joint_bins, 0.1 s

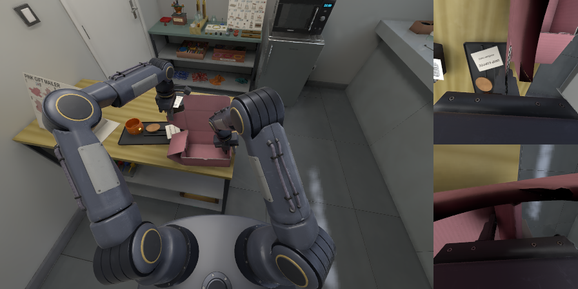R joints -38 62 -25 86 -13 50 36, 494 -68 29, -1 -26 -97, -6 -96 26, 35. L joints 10 48 31 66 -45 83 -69, 581 210 184, -4 6 -100, -100 5 4, 2. Torso joints 554. Base. Head 0 54. Camera 46 1 717, 58 0 -81, 0 -100 0

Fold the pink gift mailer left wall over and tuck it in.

129 129 128 128 128 127 128 81 130 124 129 136 127 121 131 0 128 128 128 128 128 128
